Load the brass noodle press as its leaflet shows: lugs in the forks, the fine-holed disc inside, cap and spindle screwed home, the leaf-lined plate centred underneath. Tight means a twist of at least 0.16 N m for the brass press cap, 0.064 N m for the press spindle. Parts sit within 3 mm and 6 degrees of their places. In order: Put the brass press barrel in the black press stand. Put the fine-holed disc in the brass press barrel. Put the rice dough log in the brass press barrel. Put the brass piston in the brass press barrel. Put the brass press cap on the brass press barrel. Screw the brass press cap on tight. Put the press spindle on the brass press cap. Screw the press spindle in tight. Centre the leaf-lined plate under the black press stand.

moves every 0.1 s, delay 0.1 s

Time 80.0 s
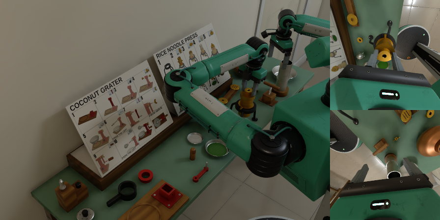C539 R635726613500600500466500594104e724688593 L592730559500600500569500427041e515686509

L499500499500495500500
L499500498500476500500
L500499498500456500500
L500499499500447500500
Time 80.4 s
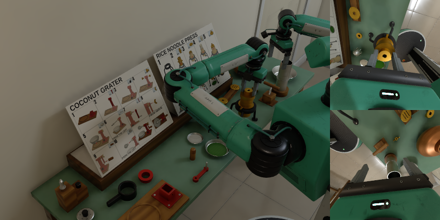C539 R635726614500600499466500594104e724688593 L592730559500600500589500455041e515686509

L500499499500445499500e500492499
L500499499500445499500
L500499498500445500500
L500499498500445500500
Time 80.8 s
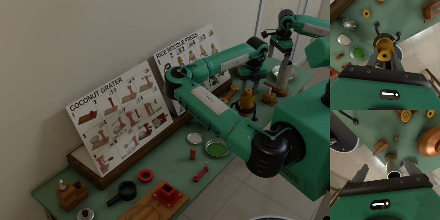C539 R635726614500600499466500594104e724688593 L592730559500600500594500535041e515682508

L500499498501445499500
L499499499501445499500
L499499499500444499500
L500499499500444499500
